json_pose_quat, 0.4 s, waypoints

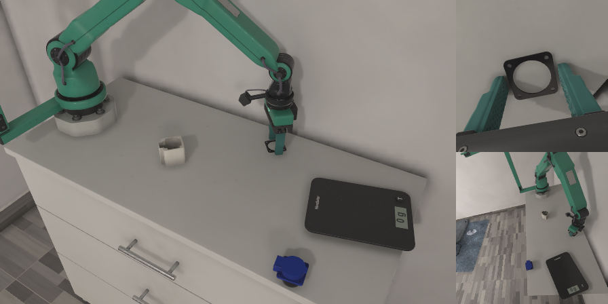R 529 164 12, 0 0 -100, -64 77 0, 56. Camera 877 -633 679, -41 66 -63, 85 52 -1
{"arm": {"position": [0.529, 0.164, 0.012], "rotation": [0.000, 0.343, -0.939, 0.000], "gripper": 0.056}}

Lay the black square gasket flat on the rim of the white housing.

{"arm": {"gripper": 0.050}}
